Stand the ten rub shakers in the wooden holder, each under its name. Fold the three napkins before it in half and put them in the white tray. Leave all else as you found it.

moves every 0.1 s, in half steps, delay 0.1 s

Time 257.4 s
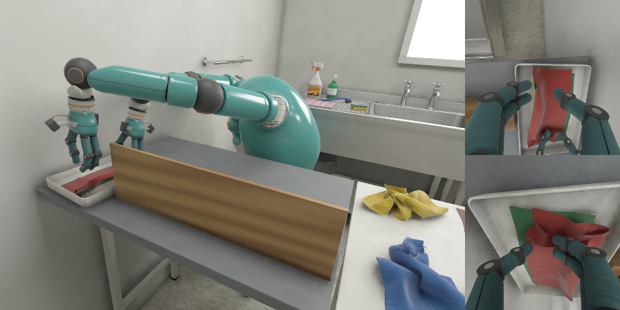C523 R414596460476595481582510444031t500476645i512523646m488524646e457542540 L402581416485599500417487554033t500526645i512475646m488475647e484534430

R500510500
hold
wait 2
R500504500
Ri500500501
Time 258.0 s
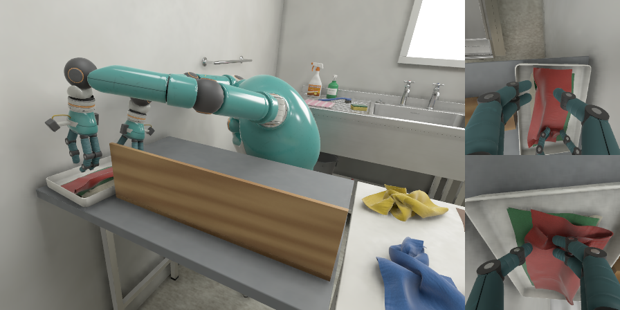C523 R414598460476595481582510444031t500476645i512523646m488524646e457543540 L402581416485599500417487554033t500526645i512475646m488475647e484534430

R500504503i500501501
R503504507
R503504510500500500500
R503504510
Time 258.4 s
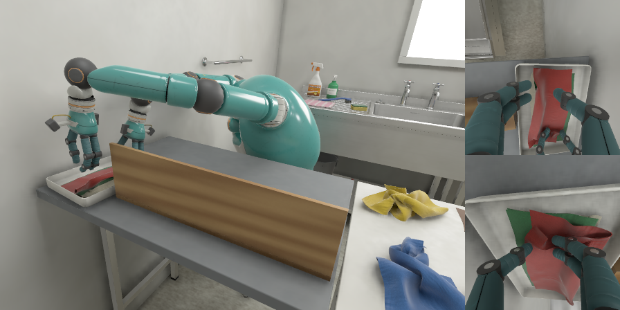C523 R414598461476595481582510444031t500476645i512523646m488524646e455542542 L402581416485599500417487554033t500526645i512475646m488475647e484534430

R501504508i500502501
R503504507
Ri500503501
hold
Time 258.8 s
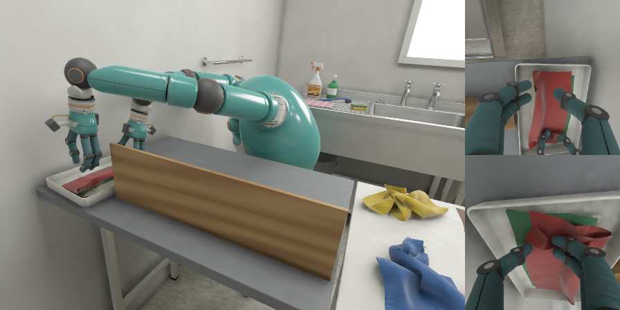C523 R415598463476595481582509444031t500476645i512523646m488524646e452540545 L402581416485599500417487554033t500526645i512475646m488475647e484534430

hold
R500498500
R500492500
R500482500
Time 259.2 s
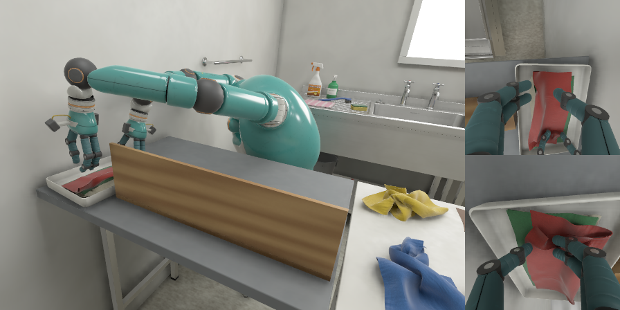C523 R415598463476595481582509444031t500476645i512524647m488524646e452540545 L402581416485599500417487554033t500526645i512475646m488475647e484534430

R500474500t500499500
R504468501501500498500i500499500
R510466503503500500500t500498500i500501499m500502500
R519462504503500500500
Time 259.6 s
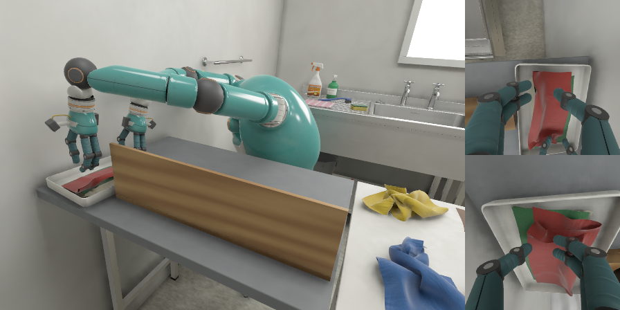C523 R416592463477596482582509444033t500475645i512525647m488524646e453538544 L402581416485599500417487554033t500526645i512475646m488475647e484534430

R525458506504500498500t500497500i500502500m500503500
R527458507504500498500i500502500e509466501
R525462506504500498500t500498500i500502500m500502500
R521470505
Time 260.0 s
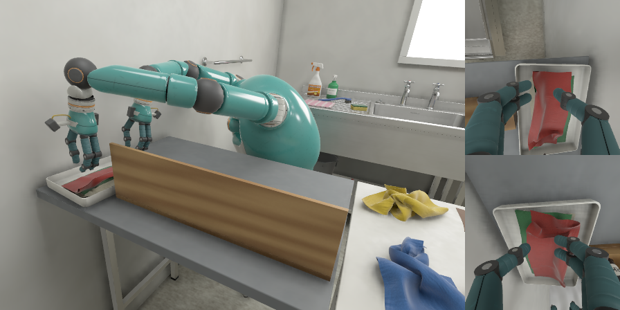C523 R421583464477596484582510444038t500472645i512527647m488527646e455532545 L402581416485599500417487554033t500526645i512475646m488475647e484534430

R515482503502500497500t500499500m500501500
R506492502
R503498500
hold
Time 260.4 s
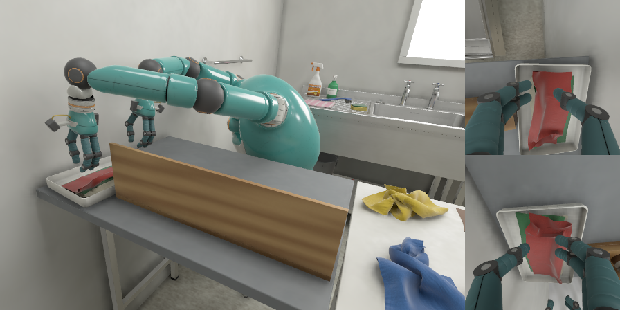C523 R424580465479597486583510444039t500471645i512528646m488528647e456529545 L402581416485599500417487554033t500526645i512475646m488475647e484534430

hold
R507494505503498500500t500499500i500501500m500501500 L490490520501498498500
R515488510505496496500t500497500i500503500m500503500 L484480543501496496500
R524478517507496493500 L495472563500494493500
R533472523511496491500t500497500i500504500m500504500 L512468570501494491500t500503500i500497500m500497500
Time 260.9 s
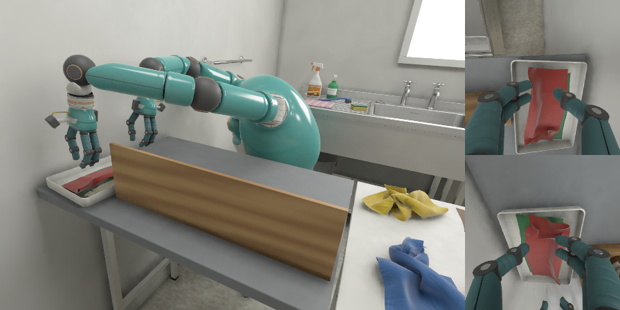C523 R426578466480597487583510446041t500470645i512528646m488528647e456528546 L401579421486599500416488553033t500526645i512475646m488475647e482533433

R536468526514494490500t500498500 L528466571501494491500
R534470524514494490500t500498500m500503500 L535464569500496493500t500504500i500496500m500496500
R528476520510494493500t500498500 L531470556501496496500t500503500i500497500m500497500
R520484514506496495500i500501500m500501500 L523478543501496496500
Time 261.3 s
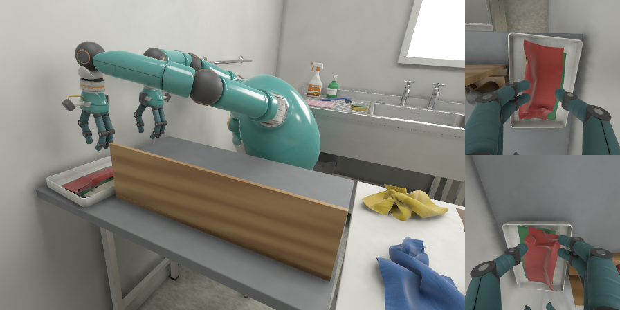C523 R433572471487599496586509450048t500467645i512532646m488532647e457524546 L406572436492600500413493549039t500529645i512472647m488472647e483528433

R510494507 L513490524
Lt500501500m500499500
R500500500
R500500500
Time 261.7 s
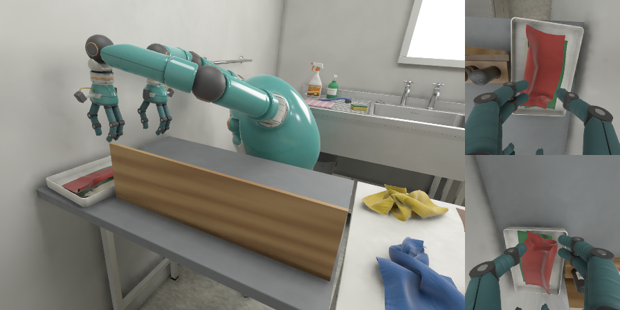C523 R436570473490599498587508452050t500466645i512533646m488533647e457523547 L409569442494600500412495548043t500531645i512470647m488471647e485526432

Lt500499500i500501500m500501500
L497506500
L493516503498498499500t500497500i500503500m500503500
L488530504497496498500t500493499i500505499m500505499e486504510
